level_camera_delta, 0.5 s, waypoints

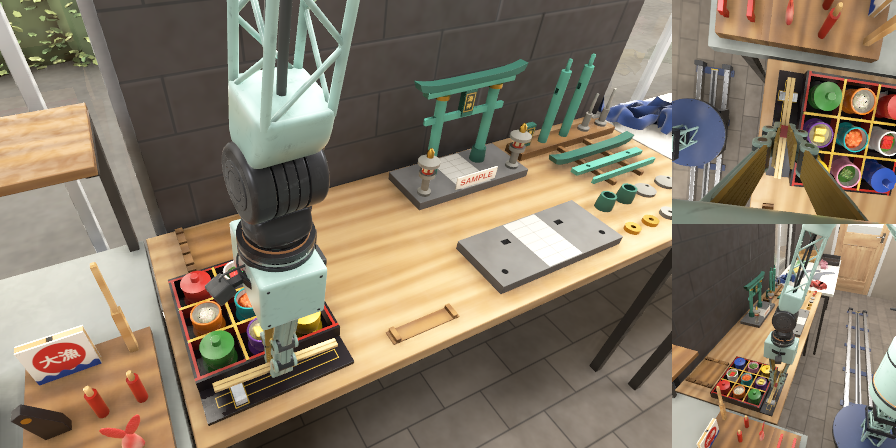R -81 602 382, -6 100 1, -44 -4 90, 13. Base. Camera 1468, 1 66 75, 100 -1 0

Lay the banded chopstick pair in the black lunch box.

R500525501500500500495 B500500500
